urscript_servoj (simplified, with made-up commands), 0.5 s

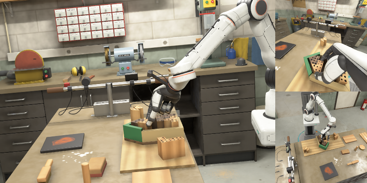R joints -36 22 104 -74 74 136, 645 199 105, 47 7 -88, 15 -99 1, 32, tips 21 30 176, 21 104 178, 9 64 89, -15 61 79, -31 59 72. Torso joints 509. Base. Camera 432 1725 584, 16 -96 -22, -99 -14 -9
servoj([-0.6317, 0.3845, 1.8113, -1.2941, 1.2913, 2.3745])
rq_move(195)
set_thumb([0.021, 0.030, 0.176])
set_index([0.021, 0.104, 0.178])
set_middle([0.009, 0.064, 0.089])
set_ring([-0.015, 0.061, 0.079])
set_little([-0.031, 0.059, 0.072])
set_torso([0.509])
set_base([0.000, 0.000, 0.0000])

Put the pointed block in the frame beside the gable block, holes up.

servoj([-0.6281, 0.4150, 1.7803, -1.2931, 1.2969, 2.3737])
rq_move(223)
set_thumb([0.024, 0.062, 0.168])
set_index([0.025, 0.072, 0.169])
set_middle([0.009, 0.063, 0.090])
set_ring([-0.015, 0.062, 0.079])
set_little([-0.030, 0.059, 0.073])
